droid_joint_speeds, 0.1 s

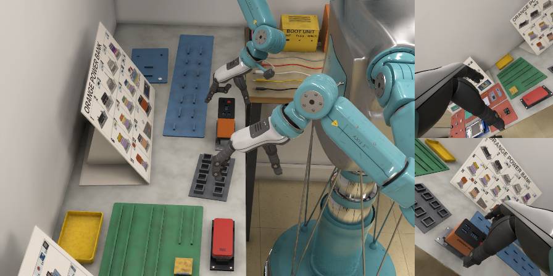R joints 99 27 -116 132 42 -86 119, 394 -90 960, 1 0 -100, 100 -8 1, 69, tips 15 -11 123, 16 103 125, 6 43 76. L joints 11 83 27 124 82 -89 31, 393 409 1180, 0 0 -100, -100 0 0, 96, tips 15 12 123, 21 -106 124, 4 -106 125. Torso joints 350. Base. Camera 518 1210 1997, -4 -74 -67, -100 5 1

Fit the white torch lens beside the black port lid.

[0.00, 0.00, 0.00, 0.00, 0.00, 0.00, 0.00, 0.26, 0.000, 0.000, 0.000, 0.000, 0.000, 0.000, 0.000, 0.000, 0.000, 0.00, 0.00, 0.00, 0.00, 0.00, 0.00, 0.00, 0.00, 0.000, 0.000, 0.000, 0.000, 0.000, 0.000, 0.000, 0.000, 0.000, 0.000, 0.000, 0.000, 0.00]
